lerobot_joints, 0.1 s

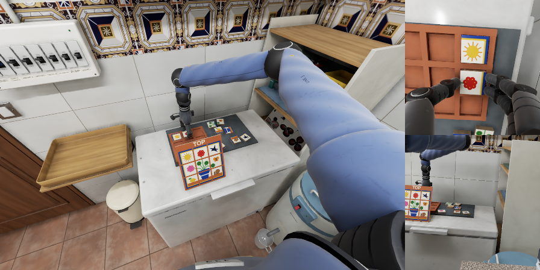R joints 91 24 -109 82 -72 3 144, 856 -113 51, 0 -1 -100, 100 8 0, 51, tips 0 -37 177, 15 36 178, -15 36 178. Torso joints 791. Base. Camera 138 -25 759, 68 -18 -72, -25 -97 0
{"j1.pos": 91.3, "j2.pos": 23.7, "j3.pos": -109.3, "j4.pos": 82.5, "j5.pos": -71.7, "j6.pos": 2.9, "j7.pos": 144.4, "grip.pos": 33, "thumb_x.pos": 0.0, "thumb_y.pos": -36.9, "thumb_z.pos": 176.5, "index_x.pos": 15.2, "index_y.pos": 36.3, "index_z.pos": 177.7, "middle_x.pos": -15.2, "middle_y.pos": 36.4, "middle_z.pos": 177.7, "t1.pos": 791.4, "forward.pos": 0.0, "left.pos": 0.0, "turn_left.pos": 0.0}

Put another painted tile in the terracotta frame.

{"j1.pos": 91.2, "j2.pos": 23.7, "j3.pos": -109.6, "j4.pos": 82.4, "j5.pos": -71.3, "j6.pos": 2.9, "j7.pos": 144.3, "grip.pos": 34, "thumb_x.pos": 0.0, "thumb_y.pos": -37.9, "thumb_z.pos": 176.5, "index_x.pos": 15.2, "index_y.pos": 37.3, "index_z.pos": 177.7, "middle_x.pos": -15.2, "middle_y.pos": 37.4, "middle_z.pos": 177.7, "t1.pos": 794.1, "forward.pos": 0.0, "left.pos": 0.0, "turn_left.pos": 0.0}
